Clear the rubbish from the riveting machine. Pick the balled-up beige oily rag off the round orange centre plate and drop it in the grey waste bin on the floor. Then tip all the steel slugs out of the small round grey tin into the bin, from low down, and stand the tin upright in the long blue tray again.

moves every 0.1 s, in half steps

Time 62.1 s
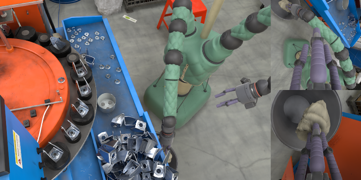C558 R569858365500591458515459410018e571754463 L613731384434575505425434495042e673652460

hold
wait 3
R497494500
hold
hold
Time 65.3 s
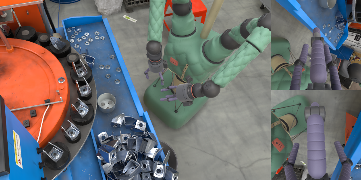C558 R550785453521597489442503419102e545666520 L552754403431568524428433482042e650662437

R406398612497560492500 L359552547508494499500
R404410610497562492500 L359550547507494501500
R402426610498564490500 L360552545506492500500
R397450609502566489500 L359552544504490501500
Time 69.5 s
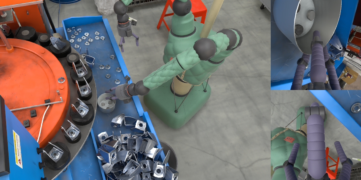C558 R508773496521594473402521498102e542659561 L483793422428567519431436466029e593698432

hold
hold
hold
hold
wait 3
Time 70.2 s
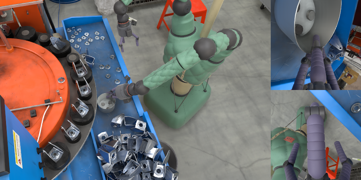C558 R508773496521594473402521498102e542659561 L483793422428567518431436467011e593697433

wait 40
L504492501
L506484502
L510472504
L512460505
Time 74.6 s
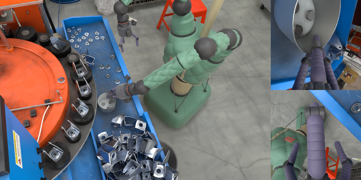C558 R508773496521594473402521498102e542659561 L483792423428567519431436466010e593696433

L511458502
L510466504
hold
L504488501
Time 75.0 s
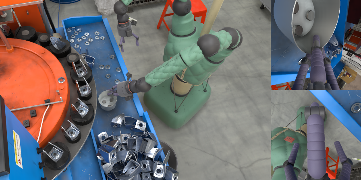C558 R508773496521594473402521498102e542659561 L485786423428567519431436466010e595692433

hold
hold
L510490501
L519486506
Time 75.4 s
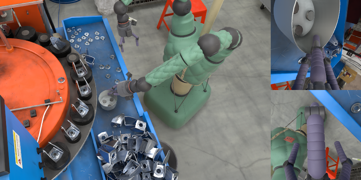C558 R508773496521594473402521498102e542659561 L485786423428567519431436466010e596692433

L538476512
L558468519
L585462524
L610460529
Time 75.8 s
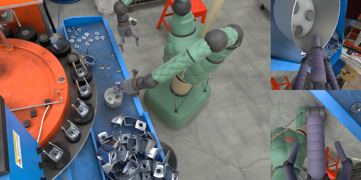C558 R508773496521594473402521498102e542659561 L495781426428567518431436466010e602686434

L630464533
L643470537
L650476538e606438515
L656480537500500500500e609442518
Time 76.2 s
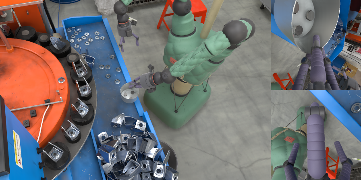C558 R508773496521594473402521498102e542659561 L517776432428567518432436466010e618675437

L656482537
L654488533502498501500
L645502525504494501500
L634520513508488499500
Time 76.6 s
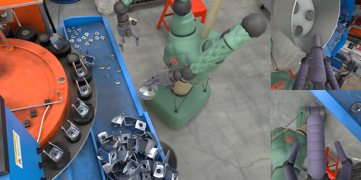C558 R508773496521594473402521498102e542659561 L541775436427566517433435464010e637667441

L616548495511480499500
L599572480517472499500
L582598463521462500500
L569614448524456500500
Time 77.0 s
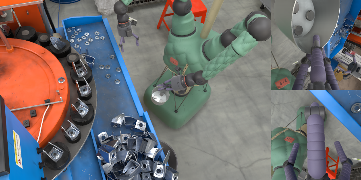C558 R508773496521594473402521498102e542659561 L557788433425565512440440447010e645671440

L555624439527452500500
L544624435528450501500
L528622429533448502500
L512616425536448505500
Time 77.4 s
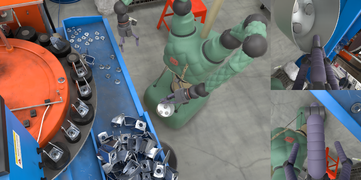C558 R508773496520594473402521498102e542659561 L563808422422563502458451424010e644687431

L494612421542448507500
L481608418546448508500
L471604414547446509500
L467602413547446509500
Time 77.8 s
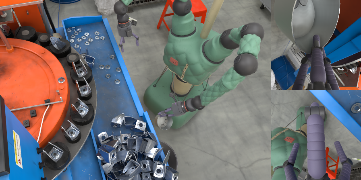C558 R508773496520594473402521498102e542659561 L560826409420560495485472405010e640705419

L467600413547446509500
L468596412548448512500
L473588413548450512500
L478578412548450515500
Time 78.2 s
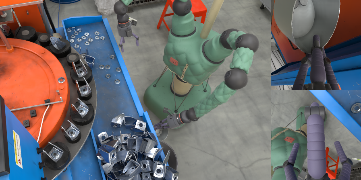C558 R508773496520594473402521498102e542659561 L556842395419557488514498401010e635723412

L487562412548452518500
L496546410547454522500
L506532410546458527500
L512522410545458528500
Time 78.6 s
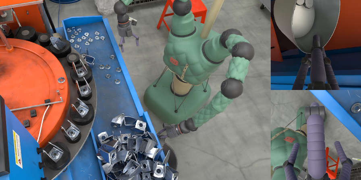C558 R508773496520594473402521498102e542659561 L555850380416551481536527411010e635737407

L516518411545460528500
L516514411545460528500
L518514412545460531500
L520514416545460531500
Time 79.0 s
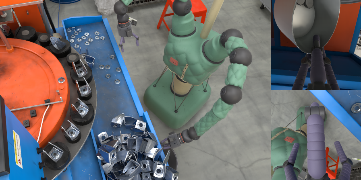C558 R508773496520594473402521498102e542659561 L558853366413542474547554431010e637746404

L523516425545464531500
L525516434545468531500
L529518446546472532500
L530518457548476533500
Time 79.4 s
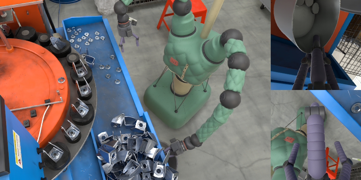C558 R508773496520594473402521498102e542659561 L561856356412535468547575453010e640756403

L532520467546480535500
L532520475546482535500
L534520479545482536500
L533518481544484535500
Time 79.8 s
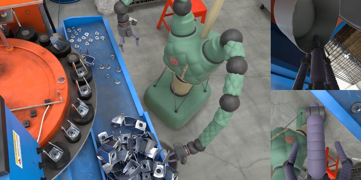C558 R508773496520594473402521498102e542659561 L567861350409525466532593482010e643766404

L529516482538486530500
L523512486532488525500
L518508492521492518500
L512504495515494513500
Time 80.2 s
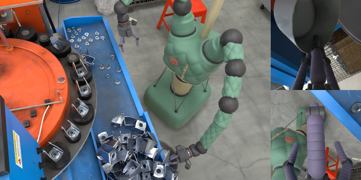C558 R508773496520594473402521498102e542659561 L570863348408518464519598500010e645774406

hold
hold
hold
hold
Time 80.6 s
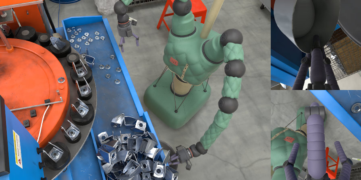C558 R508773496520594473402521498102e542659561 L571863347408517464517598503010e645775406

hold
hold
L497496503
hold
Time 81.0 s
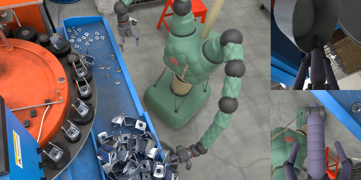C558 R508773496520594473402521498102e542659561 L571864348408517464517598503010e645775406

hold
hold
hold
hold
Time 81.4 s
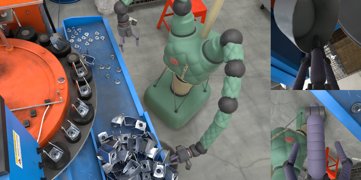C558 R508773496520594473402521498102e542659561 L571864348408517464517598503010e645775406

L498492509497502497500
L494486516491504492500
L488476532479508484500
L482464542470510477500
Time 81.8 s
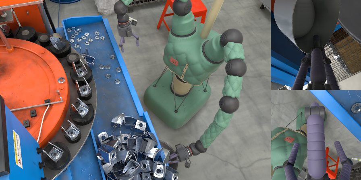C558 R508773496520594473402521498102e542659561 L569862351409520465523597496010e645772405

L476454558459514467500
L471448567453516462500
L471444576449520458500
L472442579448522460500
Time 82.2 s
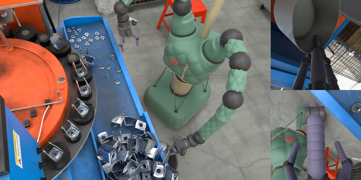C558 R508773496521594473402521498102e542659561 L565854361411530466541586469010e643756403

L477438581445526463500
L483436583445530466500
L490434584446536471500
L499434587446540474500
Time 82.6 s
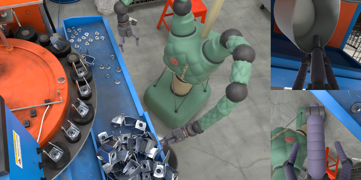C558 R508773496521594473402521498102e542659561 L562844374412538470548563439010e641740404

L503432588446542477500
L505432589447544478500
L505430589447546478500
L506430590449546480500e508414518
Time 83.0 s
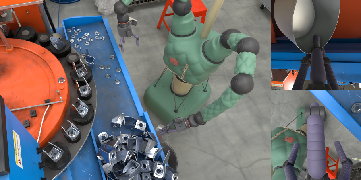C558 R508773496521594473402521498102e542659561 L563835387412541479539539416010e643727407

L508430589449546480500
L508432589449546480500
L508432589447546478500
L508432589447546478500
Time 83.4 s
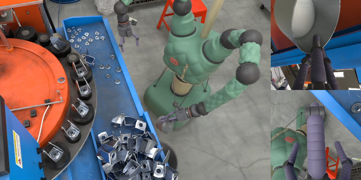C558 R508773496521594473402521498102e542659561 L564823403413548489515505401010e644712412

L508432589447546478500
L506432587447546478500
L505430586449546480500
L500426582449548482500
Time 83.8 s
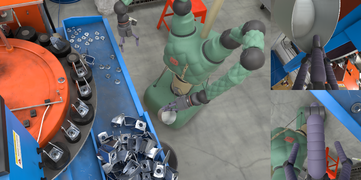C558 R508773496521594473402521498102e542659561 L565813417418557495489476404010e644697421

L491420577451550486500
L481410571454552489500
L469402563456554493500
L461394557459558496500
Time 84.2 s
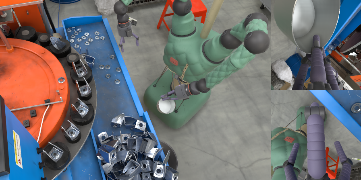C558 R508773496521594473402521498102e542659561 L562799428421562503461454420010e645683433

L457390553459560499500
L454388550460560497500
L449396546462556498500
L440408538466550500500
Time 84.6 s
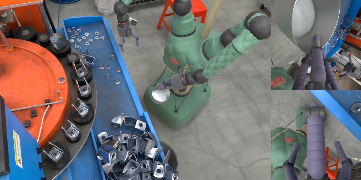C558 R508773496521594473402521498102e542659561 L554782436425565514438440449010e646670441

L424430524474538499500
L408454508482528500500
L390478492
L381494482496508502500
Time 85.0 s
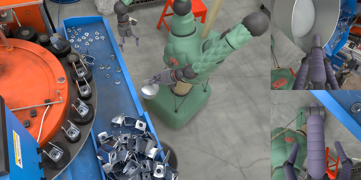C558 R508773496520594473402521498102e542659561 L539775437428567519431436465010e638666442

L373504475
L372508471
L370510470
L370510470
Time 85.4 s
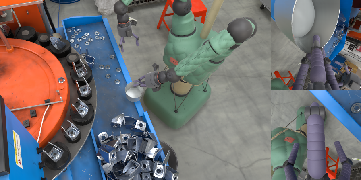C558 R508773496520594473402521498102e542659561 L518777432428567519431436466010e622672437

L370512470
L373516469
L380524467
L390534468
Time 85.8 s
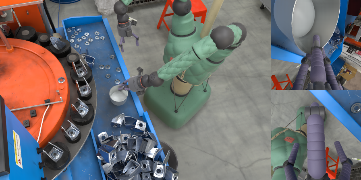C558 R508773496520594473402521498102e542659561 L497780427428567519431436466010e607681435

L407544470
L424550474
L447550478
L466542484
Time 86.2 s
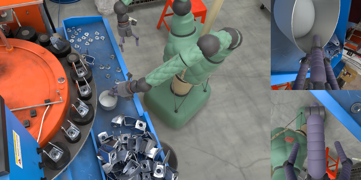C558 R508773496520594473402521498102e542659561 L485789424428567519431436466010e595693433

L482530490
L492518493499498502530
hold
L501504498
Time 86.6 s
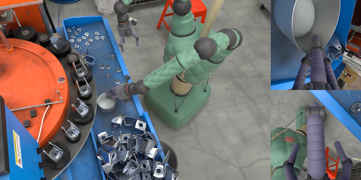C558 R508773496521594473402521498102e542658561 L483792423428567518432435466014e593697433

L503502500500500500500
hold
hold
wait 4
L504496498
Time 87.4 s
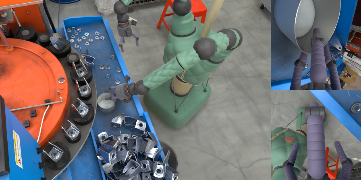C558 R508773496521594473402521498102e542659561 L483792423428567518431436466040e593697433

hold
hold
L511490499
L520480496
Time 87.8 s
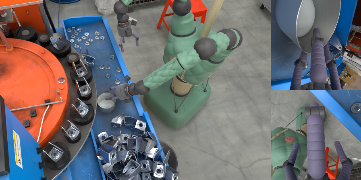C558 R508773496521594473402521498102e542659561 L484792422428567518431436466040e593697432

L536462492
L550446488
L564434487
L571424485500500500540
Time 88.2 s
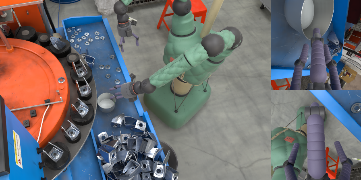C558 R508773496521594473402521498102e542659561 L491784420428567518432435466040e599690432

L580414484
L584406486
L587402488
L583406490
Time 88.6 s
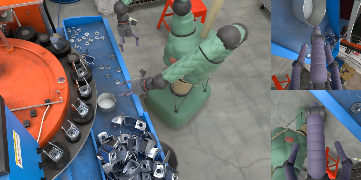C558 R508773496521594473402521498102e542659561 L504769418428567518432435466058e612678433

L568424492
L549446495
L528468498
hold
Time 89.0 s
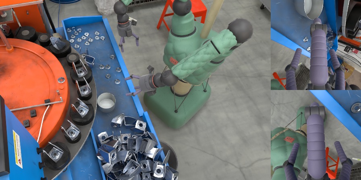C558 R508773496521594473402521498102e542659561 L511761417428567518432435466080e621671435

hold
hold
hold
hold
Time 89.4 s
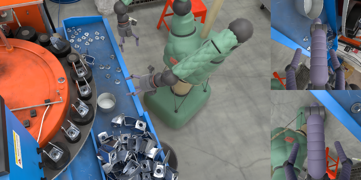C558 R508773496521594473402521498102e542659561 L512761417428567518432435466080e622670435

hold
hold
hold
hold
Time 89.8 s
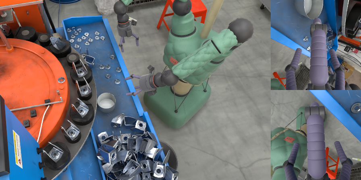C558 R508773496521594473402521498102e542659561 L512761417428567518432435466080e622670435

done
